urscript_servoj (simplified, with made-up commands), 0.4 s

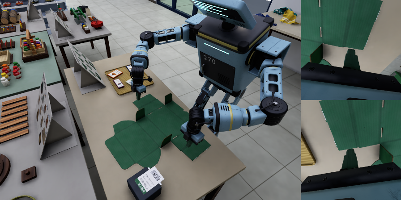R joints 102 39 -96 85 81 -76 48, 559 -240 72, 4 0 -100, 1 100 0, 0. L joints 100 37 -91 83 79 -79 47, 564 229 75, 4 0 -100, 1 100 1, 0. Torso joints 445. Base. Camera 1051 527 888, -45 -58 -68, -79 62 -1
right: servoj([1.7830, 0.6813, -1.6687, 1.4811, 1.4204, -1.3217, 0.8344])
right: rq_move(255)
left: servoj([1.7400, 0.6492, -1.5906, 1.4552, 1.3792, -1.3759, 0.8201])
left: rq_move(255)
set_torso([0.445])
set_base([0.000, 0.000, 0.0000])

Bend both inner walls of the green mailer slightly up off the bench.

right: servoj([1.7493, 0.8880, -1.7064, 1.6511, 1.4125, -1.2894, 0.8040])
left: servoj([1.6936, 0.8564, -1.6174, 1.6248, 1.3814, -1.3406, 0.7861])
